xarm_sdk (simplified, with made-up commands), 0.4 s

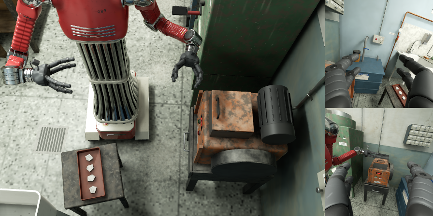R 398 -62 1208, -3 100 -7, 99 4 17, 126, tips 18 -74 147, 18 74 147, -18 74 147, -18 -74 147. L 365 437 1096, 98 -19 -4, -17 -96 22, 92, tips 18 54 147, 18 -54 147, -18 -54 147, -18 54 147. Camera 1103 293 2332, -44 2 -90, 2 100 1
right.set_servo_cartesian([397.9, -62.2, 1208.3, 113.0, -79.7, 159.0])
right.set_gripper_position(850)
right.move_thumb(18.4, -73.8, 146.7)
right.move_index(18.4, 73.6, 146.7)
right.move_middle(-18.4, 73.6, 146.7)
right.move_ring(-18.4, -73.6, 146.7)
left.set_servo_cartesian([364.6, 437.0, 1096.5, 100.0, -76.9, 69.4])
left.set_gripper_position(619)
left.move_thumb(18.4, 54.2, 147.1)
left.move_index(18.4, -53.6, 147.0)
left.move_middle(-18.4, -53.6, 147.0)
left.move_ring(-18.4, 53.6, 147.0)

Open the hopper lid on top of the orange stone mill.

right.set_servo_cartesian([398.0, -62.3, 1208.2, 112.9, -79.7, 159.2])
left.set_servo_cartesian([413.8, 471.0, 1062.3, 102.0, -68.0, 83.6])
left.set_gripper_position(588)
left.move_thumb(18.4, 51.8, 147.0)
left.move_index(18.4, -51.8, 147.0)
left.move_middle(-18.4, -51.8, 147.0)
left.move_ring(-18.4, 51.7, 147.0)
